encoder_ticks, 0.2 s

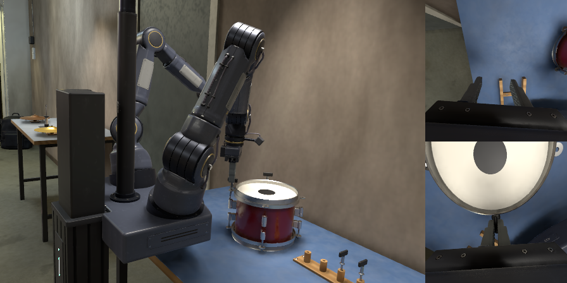R joints -30 31 2 118 -26 45 98, 347 -44 202, 0 0 -100, -72 -70 0, 6. L joints -24 21 -27 107 -13 54 -4, 421 242 252, -1 0 -100, -18 -98 0, 55. Torso joints 594. Base. Camera -455 -999 575, 58 79 -19, 81 -59 6
1706,2401,2067,3390,1754,2559,3162,6,1779,2283,1736,3269,1896,2667,1997,55,594,0,0,2048

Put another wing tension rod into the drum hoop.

1680,2403,2032,3396,1771,2545,3270,34,1779,2283,1736,3268,1896,2668,1997,55,594,0,0,2048
